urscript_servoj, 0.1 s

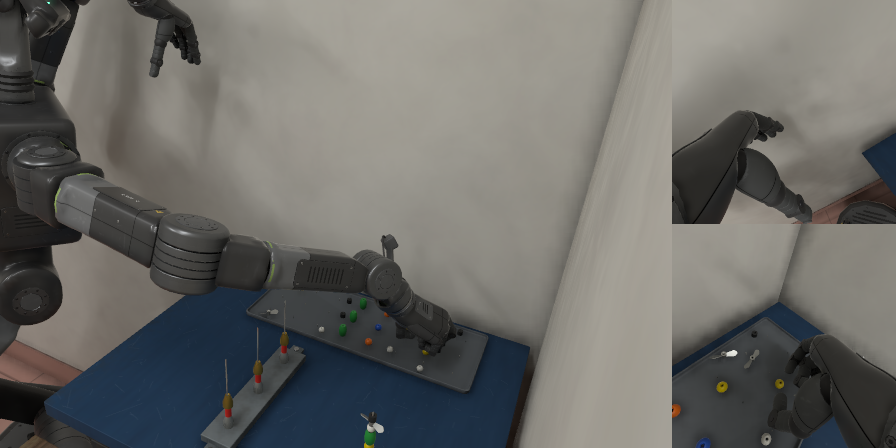R joints 91 69 -104 63 -95 34 -133, 581 -591 35, 19 25 -95, 76 -65 -1, 16, tips 17 25 107, 17 69 108, 6 43 75, -10 40 67, -22 39 60. L joints 161 -10 -92 72 119 -115 105, 300 -96 469, 1 10 -99, -85 -52 -6, 96, tips 15 12 123, 21 -106 124, 4 -106 125, -13 -107 122, -28 -104 102. Torso joints 242. Base. Camera -31 -1172 693, 50 74 -45, 84 -54 6
servoj([1.5880, 1.2098, -1.8231, 1.0984, -1.6530, 0.5954, -2.3228]) # right
rq_move(214) # right
set_thumb([0.017, 0.025, 0.107]) # right
set_index([0.017, 0.069, 0.108]) # right
set_middle([0.006, 0.043, 0.075]) # right
set_ring([-0.010, 0.040, 0.067]) # right
set_little([-0.022, 0.039, 0.060]) # right
servoj([2.8067, -0.1826, -1.6091, 1.2576, 2.0695, -2.0088, 1.8248]) # left
rq_move(0) # left
set_thumb([0.015, 0.012, 0.123]) # left
set_index([0.021, -0.106, 0.124]) # left
set_middle([0.004, -0.106, 0.125]) # left
set_ring([-0.013, -0.107, 0.122]) # left
set_little([-0.028, -0.104, 0.102]) # left
set_torso([0.242])
set_base([0.000, 0.000, 0.0000])

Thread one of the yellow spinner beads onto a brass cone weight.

servoj([1.5523, 1.1621, -1.8238, 1.0259, -1.6336, 0.5621, -2.3263]) # right
set_thumb([0.018, 0.026, 0.107]) # right
set_little([-0.021, 0.039, 0.060]) # right
set_base([0.000, 0.000, 0.0002])
